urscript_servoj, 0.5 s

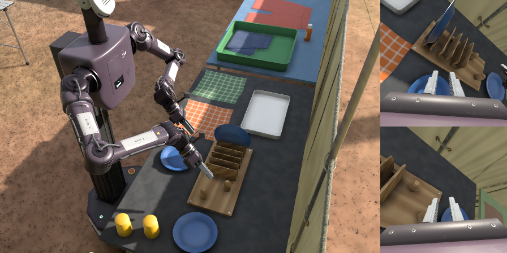R joints 70 45 -91 106 -46 -63 88, 592 -171 171, 75 -16 -64, 35 -73 59, 24. L joints 29 40 -74 129 14 -84 95, 428 46 168, 66 -5 -75, 36 -85 38, 24. Torso joints 780. Base. Camera 865 -992 1267, -28 67 -69, 93 37 -2
servoj([1.2230, 0.7820, -1.5861, 1.8481, -0.8110, -1.0959, 1.5399]) # right
rq_move(200) # right
servoj([0.5045, 0.6945, -1.2836, 2.2491, 0.2388, -1.4697, 1.6659]) # left
rq_move(199) # left
set_torso([0.780])
set_base([0.000, 0.000, 0.0000])

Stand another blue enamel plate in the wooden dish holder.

servoj([1.0834, 0.7235, -1.6739, 1.7438, -0.9753, -1.3410, 1.5694]) # right
servoj([0.5386, 0.9302, -1.7574, 2.2668, 0.6740, -0.9201, 1.8231]) # left
set_base([0.000, 0.000, 0.0002])
